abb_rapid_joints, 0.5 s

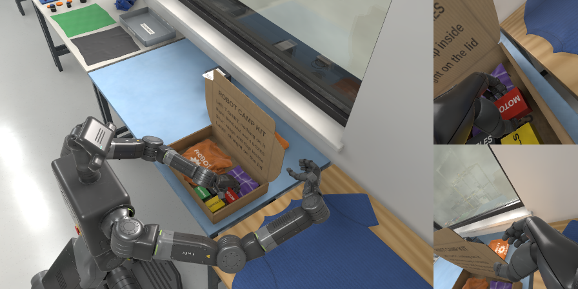R joints 78 41 -26 47 104 -75 21, 654 -321 348, 0 94 -34, 100 0 0, 45, tips 15 17 124, 21 77 125, 4 77 125, -12 78 122, -28 79 109. L joints 64 0 -75 84 20 -86 73, 520 -116 36, 7 -5 -100, -100 4 -7, 45, tips 15 -16 124, 21 -76 125, 4 -76 125, -13 -76 122, -27 -74 109. Torso joints 260. Base. Camera -72 -850 1385, 39 55 -74, 82 -57 1
T_ROB_R: MoveAbsJ [78.1,40.9,-26.1,47.1,103.8,-75.1,20.7], vmax, fine, tool0;
T_ROB_R: g_MoveTo 44.7;
T_ROB_R: Set_thumb [15.3,17.2,124.0];
T_ROB_R: Set_index [21.0,76.7,125.2];
T_ROB_R: Set_middle [4.3,77.2,125.1];
T_ROB_R: Set_ring [-12.3,77.7,122.0];
T_ROB_R: Set_little [-27.9,79.1,109.2];
T_ROB_L: MoveAbsJ [64.4,-0.1,-74.6,83.8,19.7,-85.6,73.2], vmax, fine, tool0;
T_ROB_L: g_MoveTo 45.1;
T_ROB_L: Set_thumb [15.4,-16.1,124.3];
T_ROB_L: Set_index [20.8,-76.2,125.3];
T_ROB_L: Set_middle [3.7,-76.2,124.8];
T_ROB_L: Set_ring [-12.6,-75.7,121.9];
T_ROB_L: Set_little [-27.1,-73.5,109.4];
Set_torso [260.1];
Set_base [0.0,0.0,0.0];

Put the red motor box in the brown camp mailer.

T_ROB_R: MoveAbsJ [78.2,40.8,-26.1,46.9,103.8,-75.1,20.6], vmax, fine, tool0;
T_ROB_R: g_MoveTo 44.2;
T_ROB_R: Set_thumb [15.5,17.2,124.0];
T_ROB_R: Set_index [21.0,76.0,125.0];
T_ROB_R: Set_middle [4.3,77.7,124.8];
T_ROB_R: Set_ring [-12.4,77.9,122.0];
T_ROB_R: Set_little [-27.9,79.6,109.2];
T_ROB_L: MoveAbsJ [63.8,-0.2,-75.0,82.8,19.4,-84.7,73.2], vmax, fine, tool0;
T_ROB_L: g_MoveTo 30.5;
T_ROB_L: Set_thumb [15.0,-25.6,123.3];
T_ROB_L: Set_index [20.4,-71.8,124.8];
T_ROB_L: Set_middle [4.2,-73.6,124.3];
T_ROB_L: Set_ring [-12.4,-73.6,121.8];
T_ROB_L: Set_little [-27.2,-73.3,109.4];
Set_base [0.1,0.2,0.0];
